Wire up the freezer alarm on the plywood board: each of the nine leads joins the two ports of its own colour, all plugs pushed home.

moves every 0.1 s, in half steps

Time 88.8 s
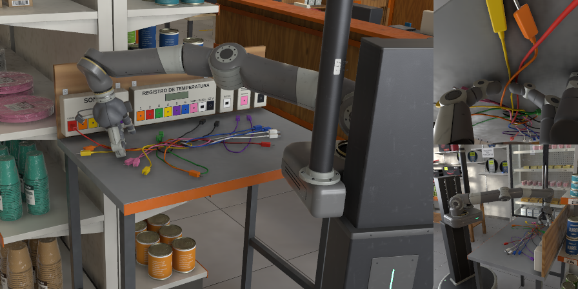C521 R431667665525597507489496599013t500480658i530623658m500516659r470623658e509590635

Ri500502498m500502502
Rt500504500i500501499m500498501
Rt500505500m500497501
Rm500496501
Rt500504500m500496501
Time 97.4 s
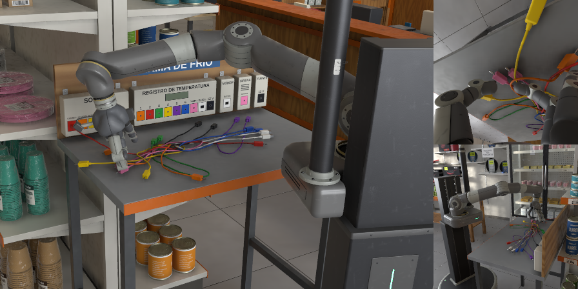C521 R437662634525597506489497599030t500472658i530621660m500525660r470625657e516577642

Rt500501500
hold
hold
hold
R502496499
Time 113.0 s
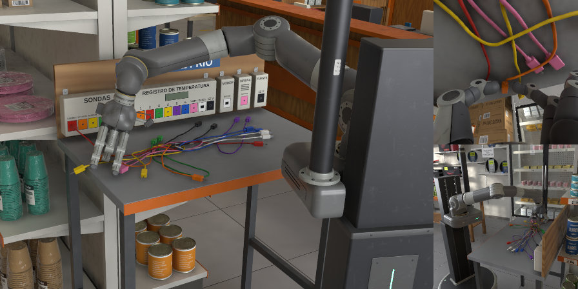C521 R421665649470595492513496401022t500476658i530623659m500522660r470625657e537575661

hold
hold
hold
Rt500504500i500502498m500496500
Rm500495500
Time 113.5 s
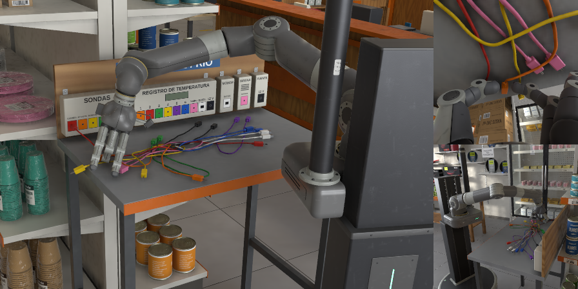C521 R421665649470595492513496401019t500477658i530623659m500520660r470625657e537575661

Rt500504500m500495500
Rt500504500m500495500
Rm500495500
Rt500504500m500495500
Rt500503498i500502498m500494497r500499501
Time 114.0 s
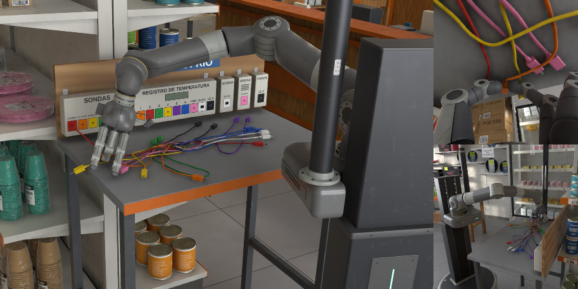C521 R421665649470595492513496401009t500482659i530622659m500514661r470625657e537575661

Rt500511492i500499501m500481487r500496503
Rt500519487i500496504m500470477r500493506
Rt500520486i500493506m500468475r500493506
Rt500521486i500491507m500467475r500492506
Ri500492506r500492506
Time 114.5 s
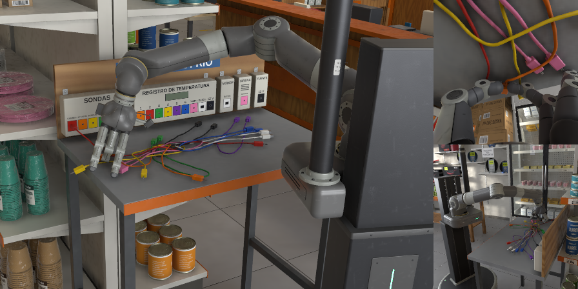C521 R421665649470595492513496401006t500483657i530615665m500513659r470615665e537575661

Rr500492506
Ri500494504r500492505
hold
Ri500507495r500510492
Ri500516487r500518487
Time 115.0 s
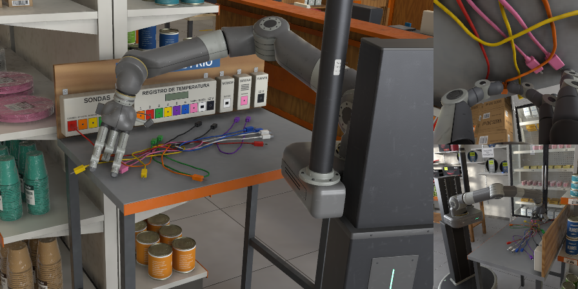C521 R421665649470595492513496401006t500483657i530616664m500513659r470612667e537575661

Ri500518483r500518486
Ri500510490
Ri500503497
Ri500501500
Ri500501499
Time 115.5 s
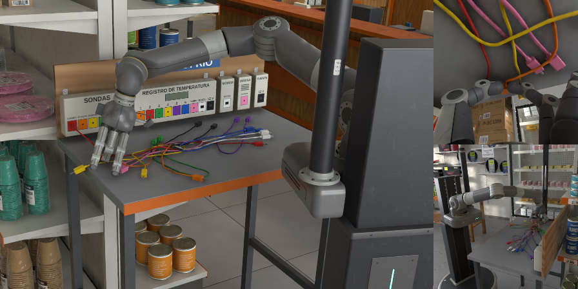C521 R421665649470595492513496401006t500483657i530625657m500513659r470626656e537575661

hold
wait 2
R500494500
R503486501
R504472502
R504458502498504501500
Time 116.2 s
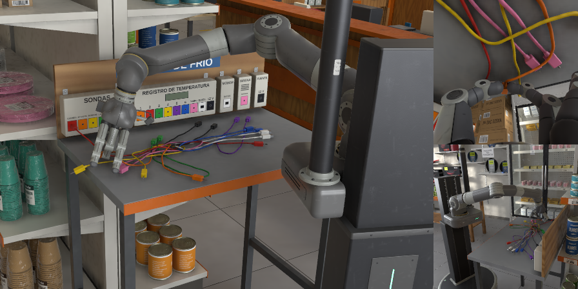C521 R421662649470595492513496401006t500483657i530625656m500513659r470626656e538573661

R503442505496516500500
R502432511492530502500
R495434515489546504500e518472499
R490446518484558507500
R483464522483564510500
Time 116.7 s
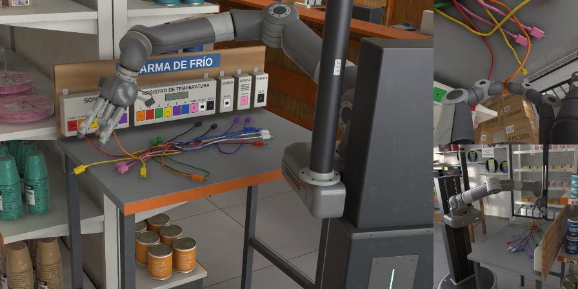C521 R420645652464593495479487403006t500483657i530625656m500513659r470626656e543565660

R483480522484566512500
R483496519488566514500e502460480
R484512521489566516500e492438458
R484522521491560517500e480444451
R484530521495550515500
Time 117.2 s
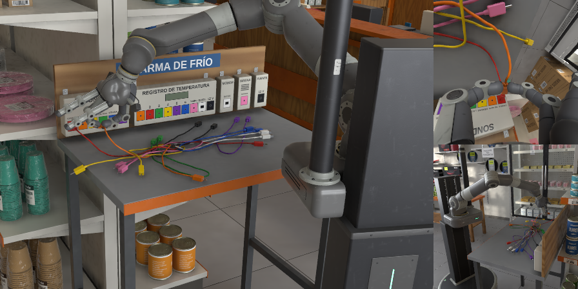C521 R415646658453588510429470436006t500483657i530625656m500513659r470626656e541554653

R486534520497536511500
R490534518500524507500
R494526513500512504500
R495518508
R498510504
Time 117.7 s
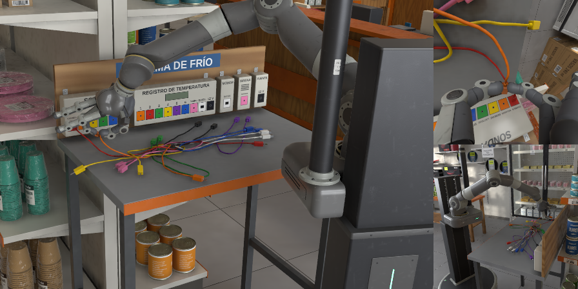C521 R412653663451585518420464452006t500483657i530625656m500513659r470626656e537554650

R500504500
hold
hold
R490502515504500502500
R481502530508500505500
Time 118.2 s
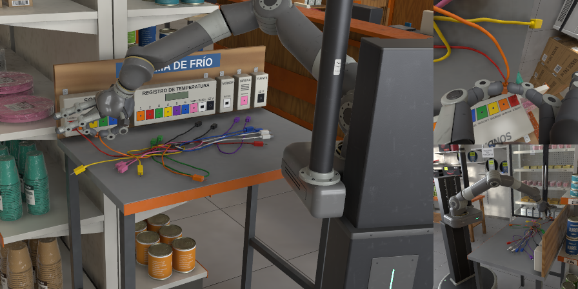C521 R411654664450584519420464451006t500483657i530625656m500513659r470626656e536555649

R477504539510500506500
R475502545510500506500
R474502543509500507500
R476504538508500505500
R482502529
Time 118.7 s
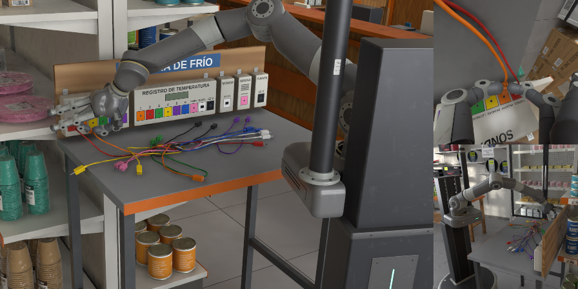C521 R404655676446580526422464448006t500483657i530625656m500513659r470626656e532560649

R488498519
R494498510501502502500
hold
hold
R500498500
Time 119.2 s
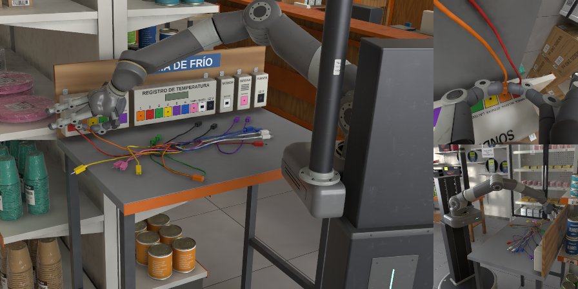C521 R402655678446579527422464449006t500483657i530625656m500513659r470626656e531562650

hold
hold
hold
R500498500
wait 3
R498498501
R496500505
R493500509
R494500510
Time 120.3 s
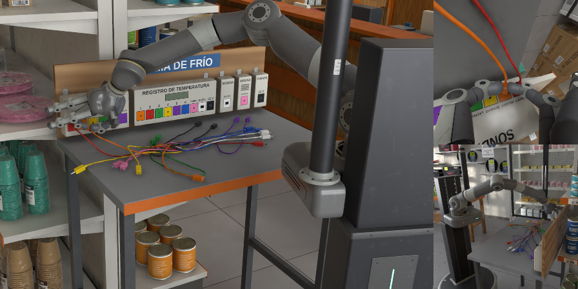C521 R401655679446579527422464449006t500483657i530625656m500513659r470626656e530563650

R496500509
R494498510
R494498513
R492498514
R493498511
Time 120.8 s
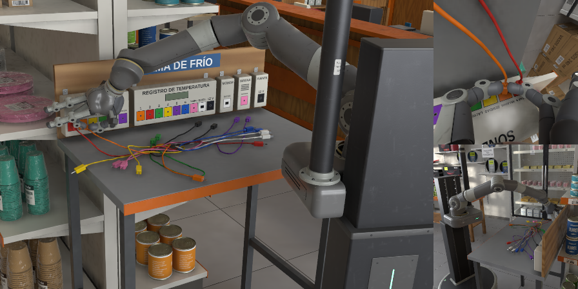C521 R400655681446580527422464449006t500483657i530625656m500513659r470626656e529565650

R494498510
hold
hold
hold
hold
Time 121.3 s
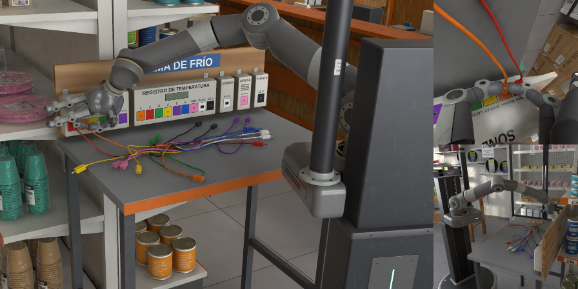C521 R400655681446580527422464449006t500483657i530625656m500513659r470626656e529565650

hold
hold
hold
R492500514
R489500521
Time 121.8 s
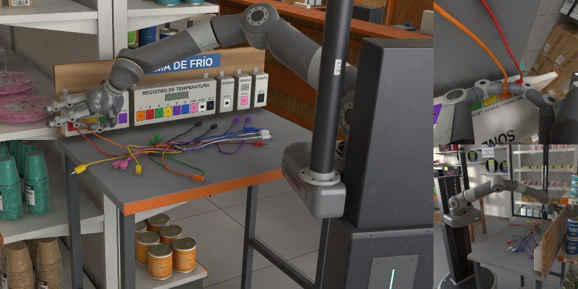C521 R400655681446580527422464449006t500483657i530625656m500513659r470626656e529566650

R487498524
R486500523
R487498522i500499501
hold
hold
R489498521t500511494m500481489
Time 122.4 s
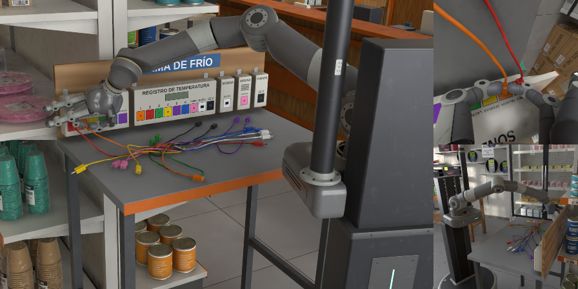C521 R399655682446580527422464449006t500483657i530625657m500512659r470626656e528567650

R490498518t500501500i500501499m500499500
R491498517t500499500m500501500
R494500513t500498500m500503500
R500502500t500497500m500503500
R506500494t500494500m500507500
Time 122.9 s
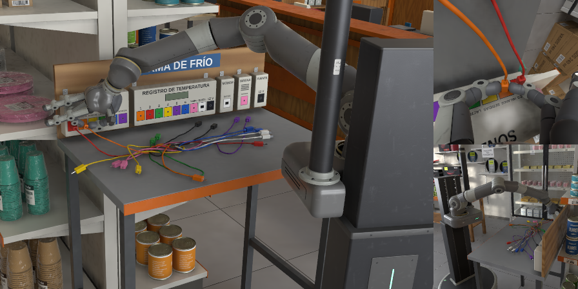C521 R398655684446579527422464449013t500479657i530626656m500516659r470626656e528567650

R508498493t500494501i500499501m500507501r500499501
R507492491t500497501
R508486486t500500501m500502501e511488503
R513480478
R518470468499498498500
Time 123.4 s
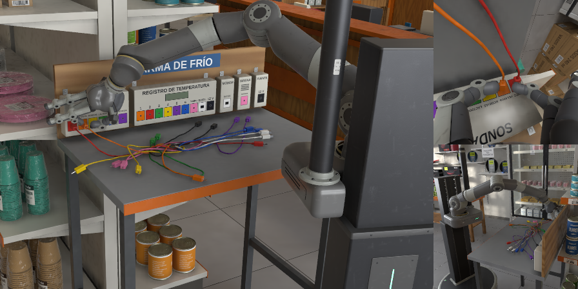C521 R401651680446579527422464448023t500476658i530625657m500522660r470625656e531563650

R520460460498492497500
R521460453499476494500
R518466448501460490500
R513476448503450486500e526514529
R511486447505444485500e516530530
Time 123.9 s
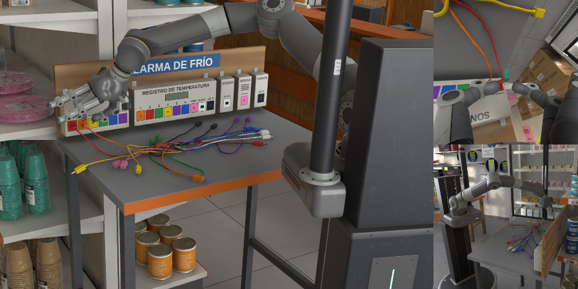C521 R406642665446584511440472425022t500476658i530625657m500522660r470625656e538558653

R509494448507438484500e504532523
R508498444508434486500
R507502442511432487500
R509510441513428487500
R507518438514426489500
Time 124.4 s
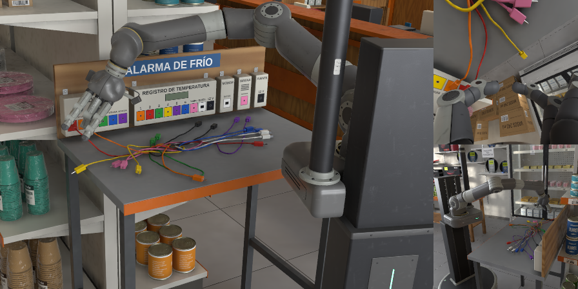C521 R409643649458590489497487401022t500476658i530625657m500522660r470625657e537565656

R507526442515430494500
R506526452514442496500
R505520465511460498500
R503514477506476499500e490514499
R504508491502488499500
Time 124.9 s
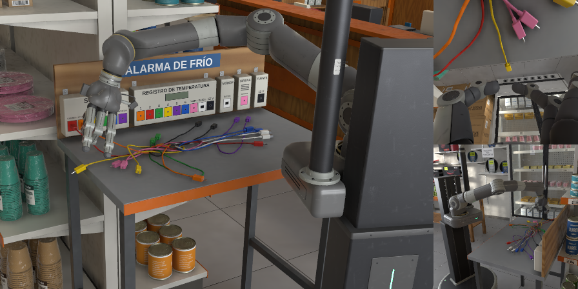C521 R411649639466593483538497408022t500476658i530625657m500522660r470625657e532569654

hold
hold
hold
R496512498500496496500
R493526492502488492500
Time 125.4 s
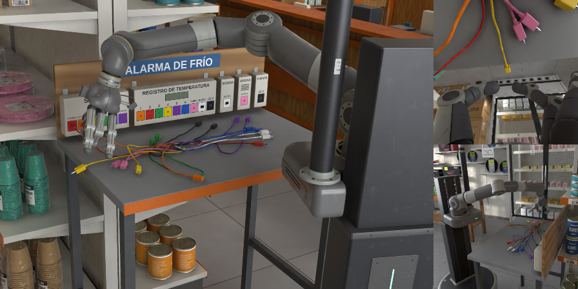C521 R410651638469593482541496409022t500476658i530625657m500522660r470625657e530571654

R487544487503480486500
R485556486504474484500
R486556488505478485500
R490546492504486491500
R497534495502494496500
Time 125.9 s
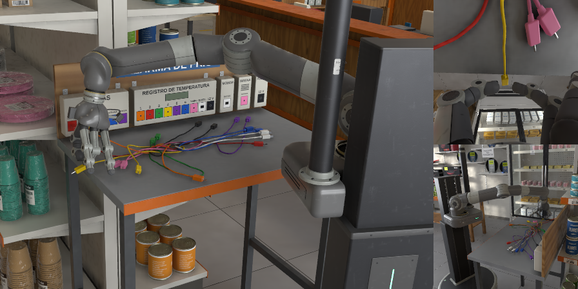C521 R407664635484597480556493418022t500476658i530625657m500522660r470625657e517581644

R500528500
R500520500
R500510500
hold
R501500502
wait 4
R503502501
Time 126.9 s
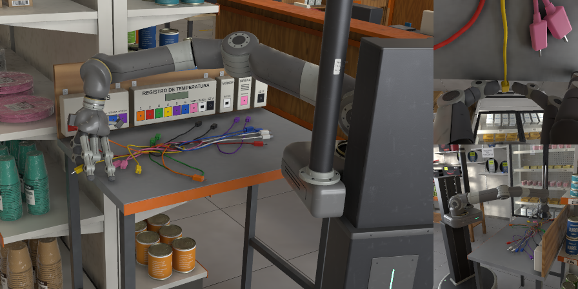C521 R407668635484597481556493418022t500476658i530625657m500522660r470625657e516584644

hold
hold
R500496500
R500494500
R499498498
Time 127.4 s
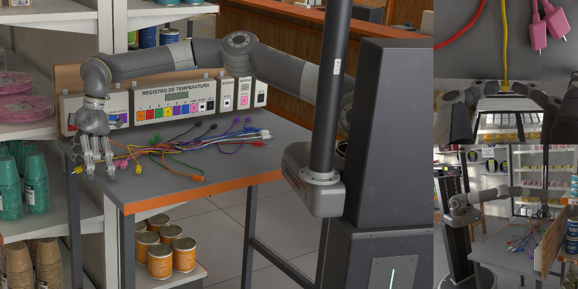C521 R407668635484597481556493418022t500476658i530625657m500522660r470625657e516583644

R498504497
hold
R500502500
R500500500
hold
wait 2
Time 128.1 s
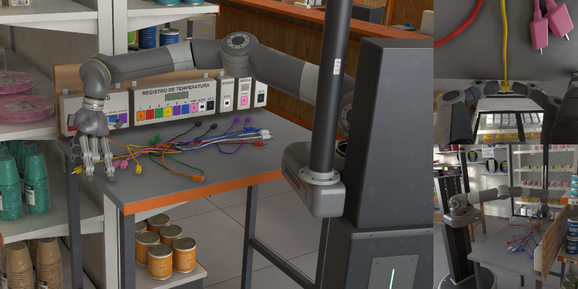C521 R407668635484597481556493418022t500476658i530625657m500522660r470625657e515584643

R500504500t500505500m500495500
R500506500
Rt500505500m500495500
Rt500504500m500495500
Rt500498500m500499500
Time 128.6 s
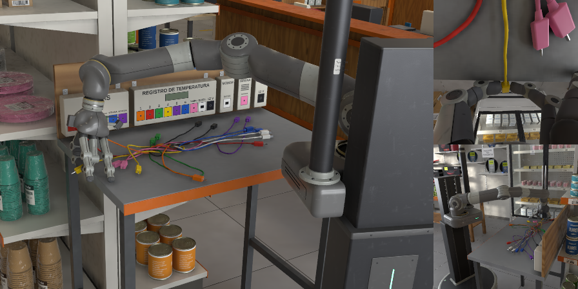C521 R407669635484597480556493418013t500481658i530625656m500517661r470625657e515584643

R500502500t500506495i500496503m500487492r500497502
Rt500515490i500493506m500475482r500494505
Rt500521486m500468476r500493506
Ri500502499r500504496
Ri500503497m500470478
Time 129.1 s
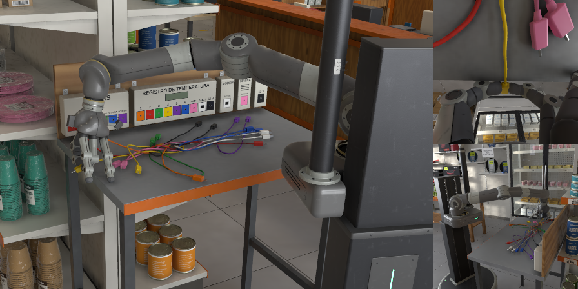C521 R407669635484597480556492418009t500482657i530625657m500514658r470620661e515585643

Ri500504496
Ri500503497
hold
Ri500499501
hold
hold
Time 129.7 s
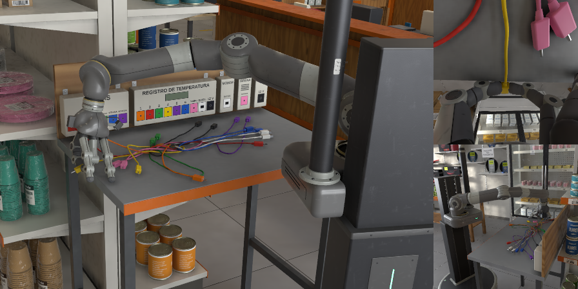C521 R407669635484597481556493418009t500482656i530628654m500514658r470626655e515584643

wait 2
R503494501
R503486501
R505470504500502500500
R507452508497506499500e511480507
R512434516495520499500e525470515
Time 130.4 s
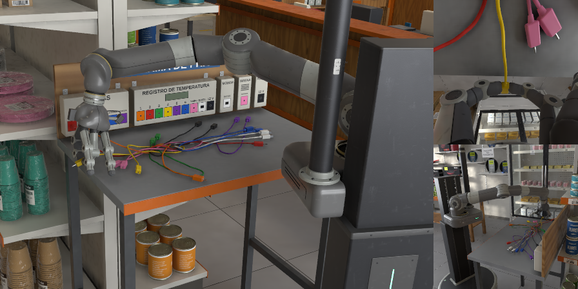C521 R408663636483597481554493416009t500482656i530627654m500514658r470626655e517581644

R517426525491534501500
R520426534487550501500
R523434542484562500500
R522450545481570504500
R522464545482572509500
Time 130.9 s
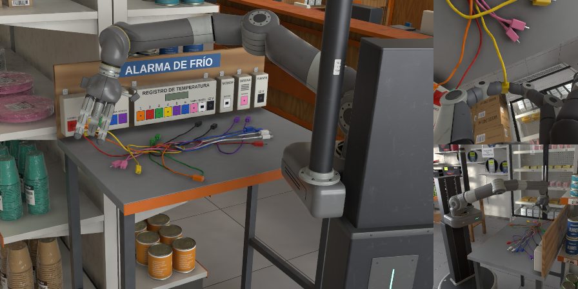C521 R413645646471594480507481402009t500482656i530627654m500514658r470626655e531569653

R522480545483570510500e566450526
R521496543486570511500e556434504
R521512543488572514500e544422483
R524522544489572516500e527414459
R522528545493566516500e507426445
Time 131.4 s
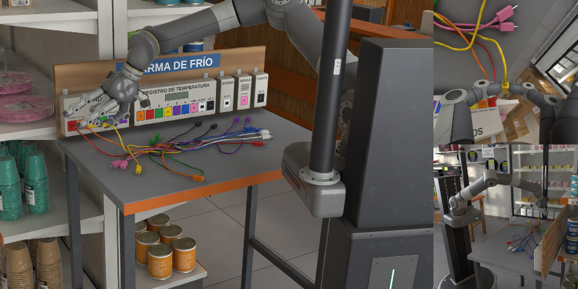C521 R418645658451587495446465423009t500482656i530627654m500514658r470626655e544550652

R516530542497560514500e491446445
R507532535497544511500e479472457
R503532528500526507500
R500528519501514502500
R496520509
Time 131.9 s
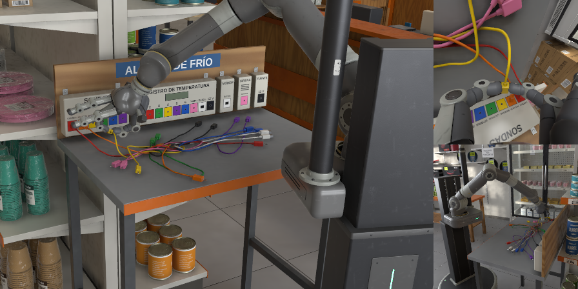C521 R420653668445583512426458448009t500482656i530627654m500514658r470626655e540543642

R497510502
hold
hold
hold
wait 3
R499500498
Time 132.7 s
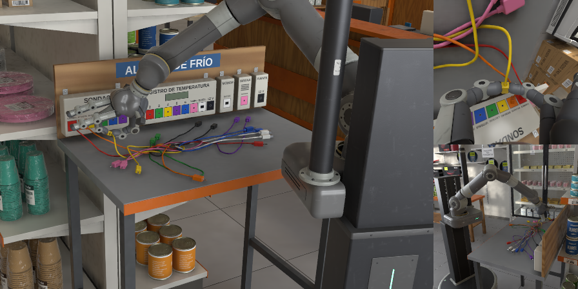C521 R419654668445583512425458448009t500482656i530627654m500514658r470626655e539544642

hold
hold
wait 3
R491500517502502503500
R480502533507502508500
R472502542510504508500
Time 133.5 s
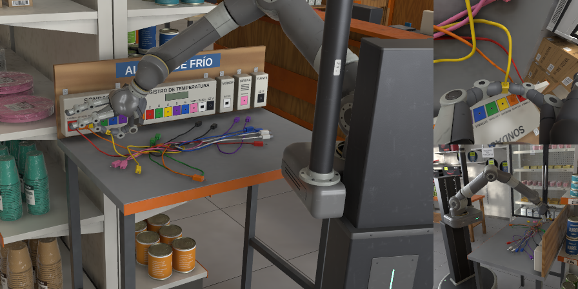C521 R417655672443581515426458448009t500482656i530627654m500514658r470626655e537545642

R470500548511504507500
R474500543510504506500
R479502538
R483500526
R489500521501500502500
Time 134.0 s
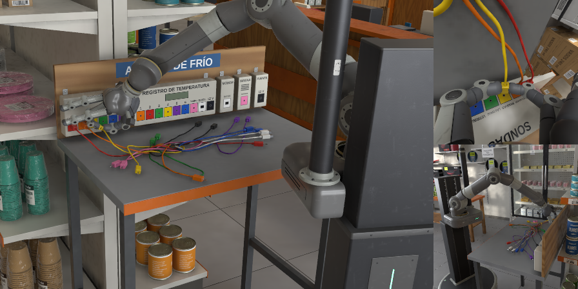C521 R410655683441578521426458447009t500482656i530627654m500514658r470626655e532551643

R492498514
R493498511
R492498514
R491500517
R490500518
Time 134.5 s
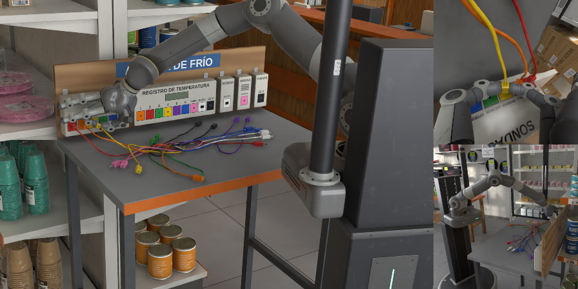C521 R407655686440577521427458447009t500482656i530627654m500514658r470626655e532555645

R490498518
R491496520
R491498520
R491498517
hold
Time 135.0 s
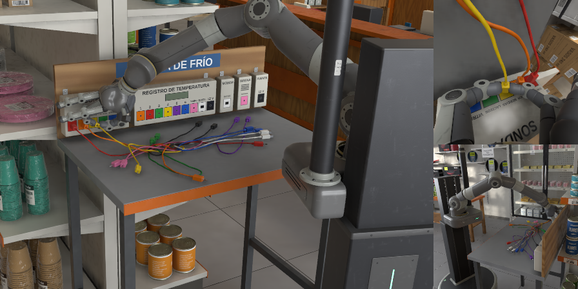C521 R406655688440577521426458447009t500482656i530627654m500514658r470626655e531557647

hold
hold
hold
Rt500515491i500499501m500476485
R494498510t500505497m500491496
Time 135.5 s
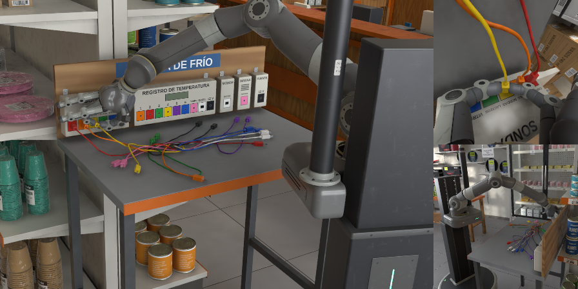C521 R406655688440577521426458447009t500482656i530627654m500514658r470626655e531557647

R496498509t500499500i500500499m500500501
R499498505t500498500i500501499m500502500
R503498501501500497500t500497500i500501499m500502500
R506498494t500498500
R507498489500502496500
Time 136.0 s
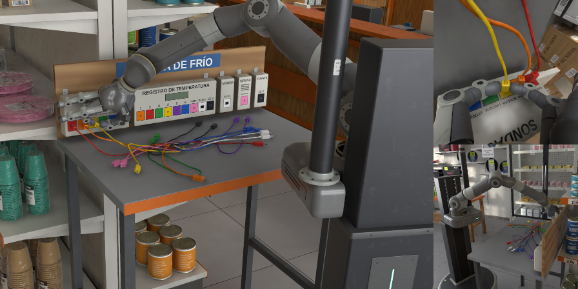C521 R406655689441578522426459447015t500479656i530628654m500517659r470626655e531556646

R510500485501502495500
R509498483501500495500
R509496483501500495500
R508498486501502495500i500499501m500501500
R505498488500500496500t500500501i500498502m500502501r500499501
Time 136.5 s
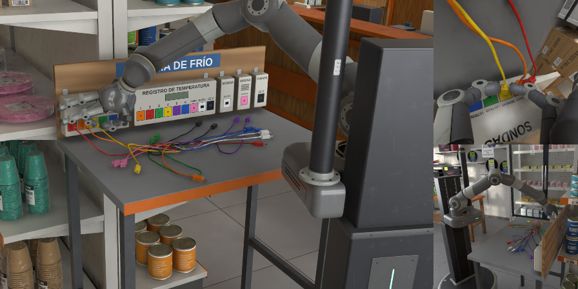C521 R409655684445580524423463447015t500479656i530628654m500517658r470626655e530553642

R503498493501500497500
R503500501t500500501i500498502m500502501r500499501
Rr500499501
Rm500501501
Rt500504501m500497501
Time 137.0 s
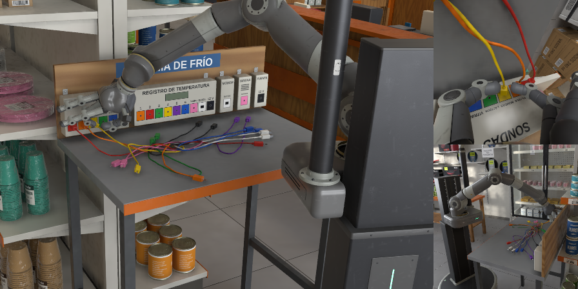C521 R409654684446581524423464447017t500479657i530625656m500519660r470625656e529552641

Rt500505501m500496501
Rm500495500
Rt500502499i500499501m500496498r500499501
Rt500506496i500495505m500489494r500497503
Rt500501499i500499501m500497499r500500501
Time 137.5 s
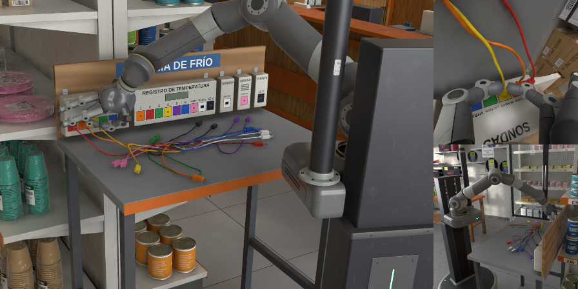C521 R409654684446581524423464447001t500485656i530623658m500509657r470623658e529552641

Rt500504498i500495504m500493497r500496504
Rt500499502i500502498m500505503r500501499
hold
R498500504i500505496m500505503
R494500510i500505496
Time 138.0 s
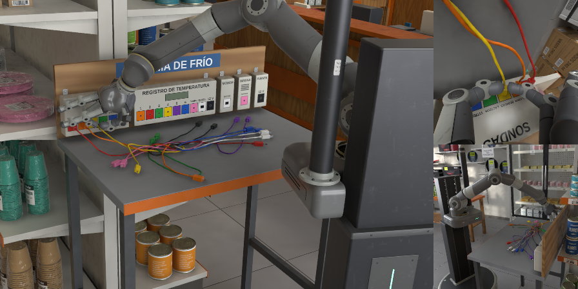C521 R409655684446581524423464447005t500485658i530622660m500513660r470624657e529552641

R494498513
R491494517
R489494521
R487496522
R487494522
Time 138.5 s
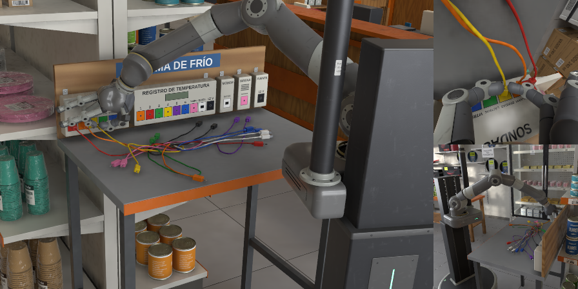C521 R408655685447581523422464448005t500485656i530623659m500513660r470624657e529554642

hold
Rt500499503
hold
Rt500493504m500505500
Rt500489504m500508500
R491494520t500487504
Rt500488504
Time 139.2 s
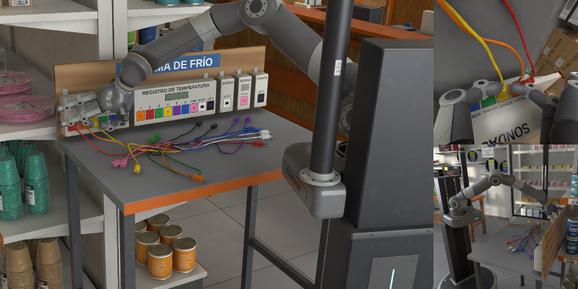C521 R407654684446581524423464448016t500480656i530623659m500520660r470624657e528554641

R499496522t500489504
R502498520t500490505
R505498516t500490505
R505496513
R505496509t500494504
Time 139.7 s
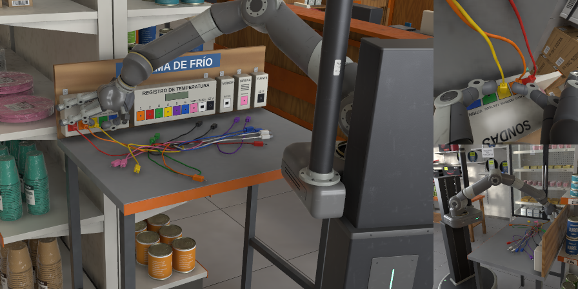C521 R408654686446581525423464448027t500471660i530623659m500521660r470624657e529553642

R508492486497500499500t500504499
R511482475t500506498
R518474471t500506497
R525466471501502497500
R541460483503508493500t500502499
